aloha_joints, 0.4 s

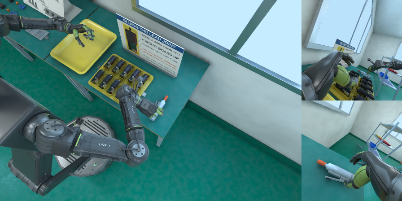R joints 50 65 -68 117 25 -115 135, 416 -436 863, 20 -24 -95, 0 -97 25, 63, tips 15 8 125, 24 86 126, 7 86 125, -10 41 66, -22 39 59. L joints 83 43 -113 73 27 60 112, 506 84 992, -41 -87 -26, -73 49 -48, 49, tips 15 -15 124, 24 -79 125, 6 -78 125, -10 -40 66, -21 -39 60. Torso joints 392. Base. Camera 145 -580 1797, 30 20 -93, 55 -84 0
[1.453, 0.748, -1.964, 1.282, 0.471, 1.051, 1.952, 0.51, 0.015, -0.015, 0.124, 0.024, -0.079, 0.125, 0.006, -0.078, 0.125, -0.010, -0.040, 0.066, -0.021, -0.039, 0.060, 0.866, 1.137, -1.192, 2.050, 0.434, -2.007, 2.355, 0.65, 0.015, 0.008, 0.125, 0.024, 0.086, 0.126, 0.007, 0.086, 0.125, -0.010, 0.041, 0.066, -0.022, 0.039, 0.059, 0.392, 0.000, 0.000, 0.000]

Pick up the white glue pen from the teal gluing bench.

[1.453, 0.747, -1.964, 1.281, 0.471, 1.051, 1.952, 0.51, 0.015, -0.015, 0.124, 0.024, -0.079, 0.125, 0.006, -0.078, 0.125, -0.010, -0.040, 0.066, -0.022, -0.039, 0.059, 0.868, 1.133, -1.193, 2.046, 0.433, -2.008, 2.354, 0.72, 0.015, 0.004, 0.125, 0.024, 0.092, 0.126, 0.006, 0.089, 0.125, -0.010, 0.041, 0.069, -0.021, 0.038, 0.060, 0.392, 0.000, 0.000, 0.000]
